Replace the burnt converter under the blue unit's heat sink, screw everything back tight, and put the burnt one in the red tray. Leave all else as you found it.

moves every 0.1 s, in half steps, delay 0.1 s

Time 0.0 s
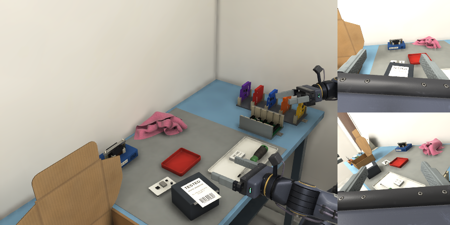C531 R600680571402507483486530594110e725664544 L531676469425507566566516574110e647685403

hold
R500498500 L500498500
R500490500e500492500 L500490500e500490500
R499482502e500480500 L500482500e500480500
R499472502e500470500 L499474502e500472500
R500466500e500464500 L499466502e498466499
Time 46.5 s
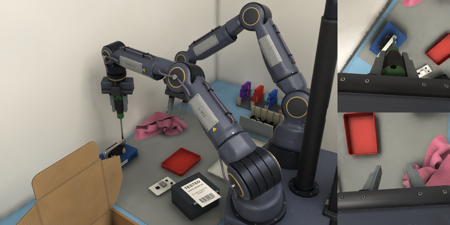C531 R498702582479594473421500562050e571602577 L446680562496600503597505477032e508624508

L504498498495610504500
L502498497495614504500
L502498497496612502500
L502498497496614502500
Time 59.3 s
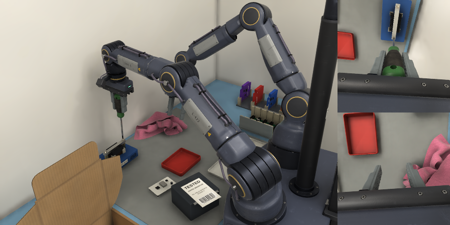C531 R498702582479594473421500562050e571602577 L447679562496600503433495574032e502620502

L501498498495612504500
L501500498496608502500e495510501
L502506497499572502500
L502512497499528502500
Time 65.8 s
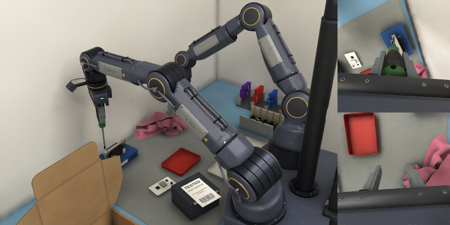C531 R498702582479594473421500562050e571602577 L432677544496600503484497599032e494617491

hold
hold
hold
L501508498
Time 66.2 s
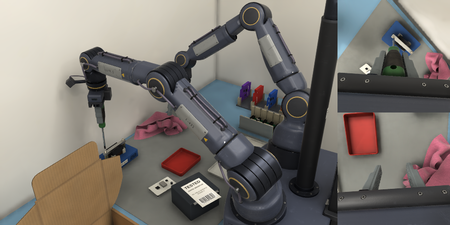C531 R498702582479594473421500562050e571602577 L432677543496600503503497600032e494616490

L501518498
L501520498
L501514498
L501512498
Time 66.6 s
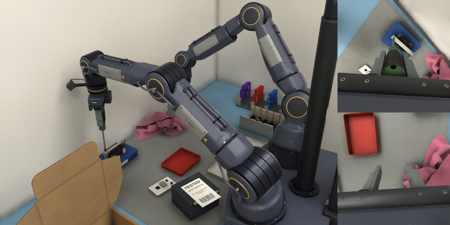C531 R498702582479594473421500562050e571602577 L432681543497600503503497600032e494617491

L501510498500492500500
L501512498501456498500
L501512498502416497500
L503512499504396498500
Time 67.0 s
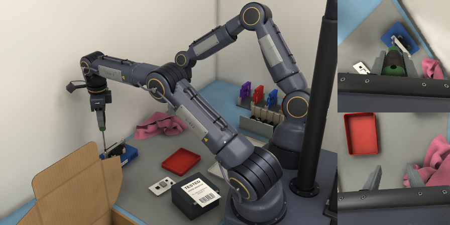C531 R498702582479594473421500562050e571602577 L432681543497600503472496596032e494617491

L504512498504392498500
L501512498505392496500
L501510498503392495500
L503510499503392495500e511512518
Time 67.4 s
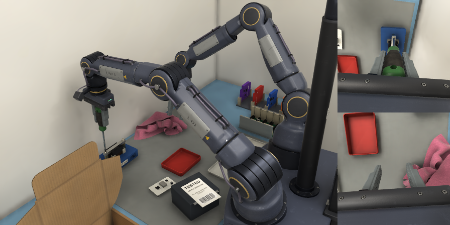C531 R498702582479594473421500562050e571602577 L432681543497600503413495549032e495618493

L503510499505388496500
L503510499504392498500
L503510499505392496500
L503510499505390496500
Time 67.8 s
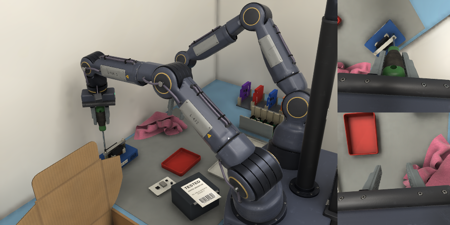C531 R498702582479594473421500562050e571602577 L432681543496600503405497470032e498618496

L503508499505390496500
L502510501505390496500
L500510500505390496500
L500510500505390496500
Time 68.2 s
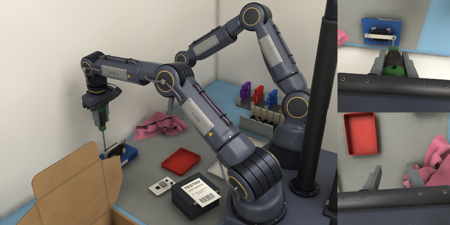C531 R498702582479594473421500562050e571602577 L432681544496600503454501411032e499619498

L501510498505390496500e509512517
L501510498505388496500
L501510498504390498500
L500510500504390498500
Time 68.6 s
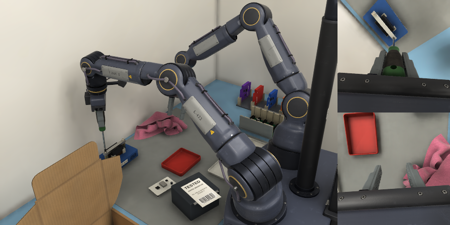C531 R498702582479594473421500562050e571602577 L432681544496600503532504405032e500620500

L501510498504392498500
L501510498504392498500
L501510498504390498500
L499510497506388497500
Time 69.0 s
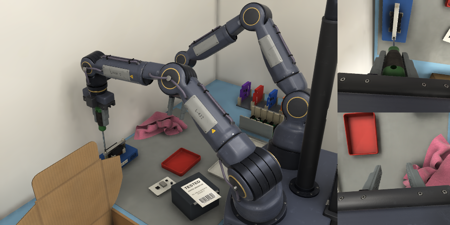C531 R498702582479594473421500562050e571602577 L432681544496600503590505457032e501621502

L499510497504398498500e506514513
L501510498503436499500e503512515
L501510498500474500500
hold
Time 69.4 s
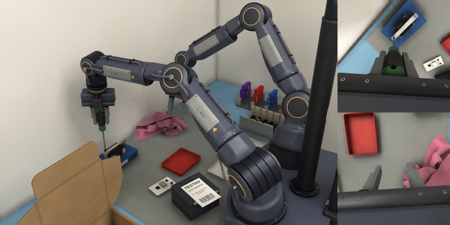C531 R498702582479594473421500562050e571602577 L432681544496600503600504504032e502622504

hold
L499500497500516500500
L499492497499536502500
L501490498498568503500
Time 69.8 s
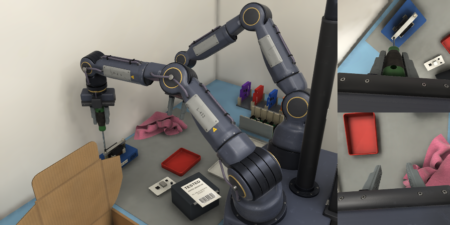C531 R498703582479594473421500562050e571602577 L431681544497600503600503492032e502622503

L503490499497596505500
L504494498497610505500
L502498497496614502500
L502498497496612502500
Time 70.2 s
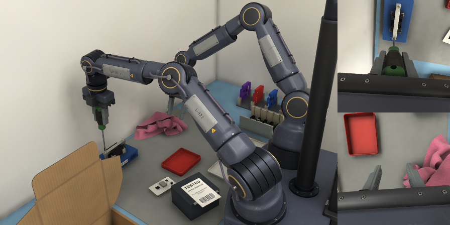C531 R498702582479594473421500562050e571602577 L432680544496600503566505425032e501620501

L502498497495614504500e493502496
L504498498495614504500
L504498500495612504500
L501498498495614504500
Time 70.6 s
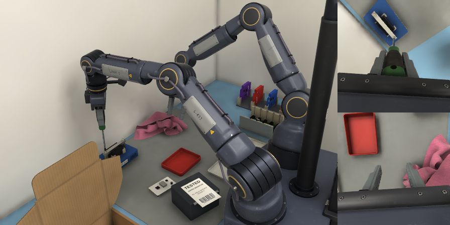C531 R498702582479594473421500562050e572602577 L432680544496600503490503401032e500619499

L502498497496614502500
L502498497496612502500
L502498497497612505500
L502498497497616505500
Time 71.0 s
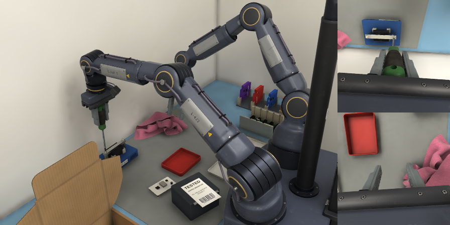C531 R498702582479594473421500562050e572602577 L432680544496600503419499441032e498618496

L502498497495614504500e493504496
L502498497495614504500
L504500498495612504500
L502498497495614504500
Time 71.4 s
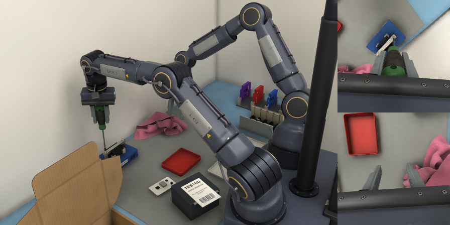C531 R498702582479594473421500562050e571602577 L432680544496600503402496521032e497617494

L502498497496612502500
L501498498496614502500
L501498498495612504500
L501498498495612504500e495504497
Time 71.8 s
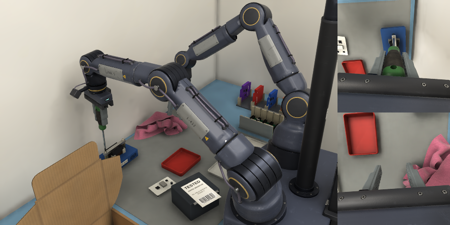C531 R498702582479594473421500562050e571602577 L432680543497600503449496586032e495618492

L501498498497606505500
L501504498499574502500
L502510497500530500500
L502510497501468498500
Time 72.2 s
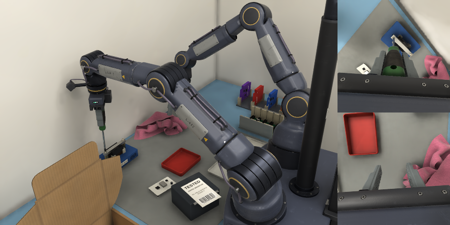C531 R498702582479594473421500562050e571602577 L431681543497600503500497600032e494617491

L504504498503418499500
L504504498504396498500
L501504498505388496500
L501504498503390495500
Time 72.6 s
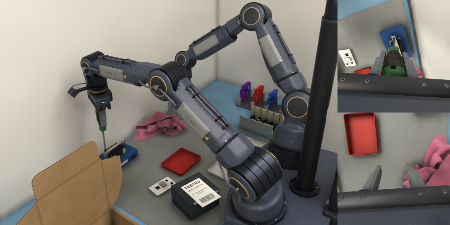C531 R498702582479594473421500562050e571602577 L432681543496600504437495578032e495617492

L503504499502392497500e510512519
L503504499504390498500
L503504499504390498500
L503504499505390496500
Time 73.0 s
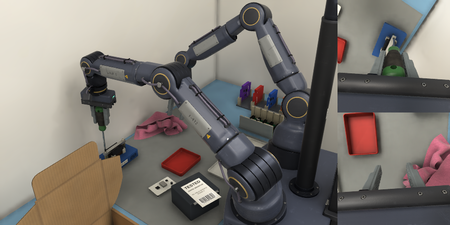C531 R498702582479594473421500562050e571602577 L432681543496600503401496510032e497618495

L503504499505390496500
L503504499505390496500
L503504499505390496500
L503504499505390496500e509512517
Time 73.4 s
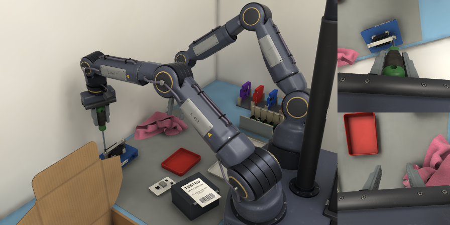C531 R498702582479594473421500562050e571602577 L432681543496600503423499436032e498618497

L502504501504390498500
L502504501504388498500
L500504500505390496500
L501504498506390497500
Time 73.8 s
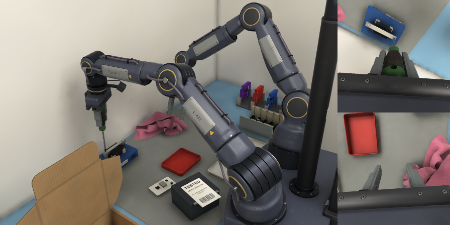C531 R498702582479594473421500562050e571602577 L432681544497600503492503400032e500620499

L501504498505388499500
L500504500504390498500
L500504500504390498500
L501504498504392498500
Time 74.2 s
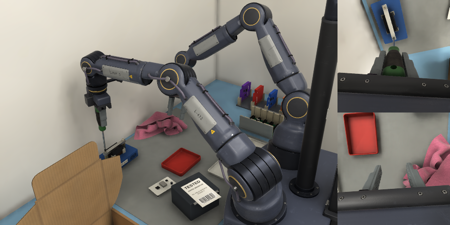C531 R498702582479594473421500562050e571602577 L432681544497600503565504424032e501621501

L501504498505390499500e507510516
L499504497505388499500
L501504498504394498500
L501504498503432499500
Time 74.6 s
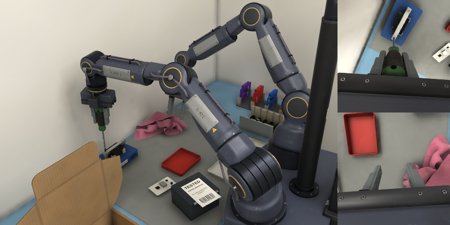C531 R498702582479594473421500562050e571602577 L432681544496600503600504493032e502622503

L501504498500474500500
hold
hold
L499496497500514500500
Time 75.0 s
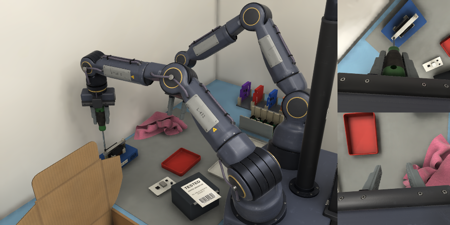C531 R498702582479594473421500562050e571602577 L432681544496600503600504504032e502622503

L499490497499536502500
L501490498498568503500
L504494498497594505500
L504496498496610502500e499500495
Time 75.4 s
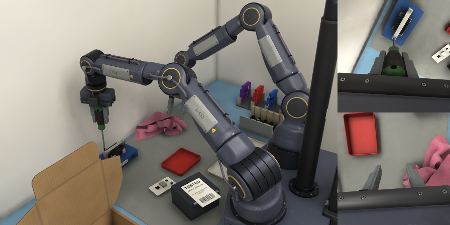C531 R498702582479594473421500562050e572602577 L431680544496600503591505458032e502621502

L503496499496612502500
L503498499495614504500
L504500498497614505500
L502498497496616502500
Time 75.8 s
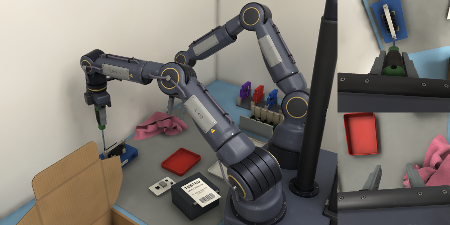C531 R498702582479594473421500562050e571602577 L432680544496600503531505405032e501620501

L502498497496616502500
L502498497495612504500
L504498498495614504500
L504498498495612504500e491504495
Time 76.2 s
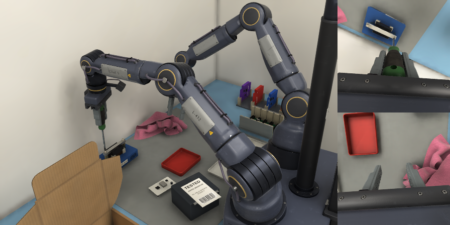C531 R498702582479594473421500562050e571602577 L432680544496600503450501414032e499618498

L502498497496614502500
L502498497496612502500
L502498497495614504500
L501498498497612505500
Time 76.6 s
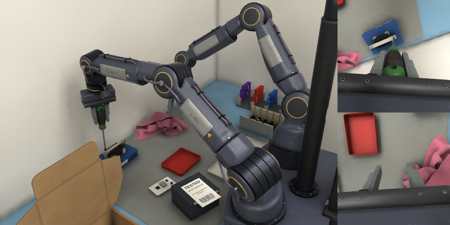C531 R498702582479594473421500562050e572602577 L432680544497600503402497480032e498618496

L502498497498612503500
L500498496496612502500e493504496
L502498497495612504500
L503498499495614504500
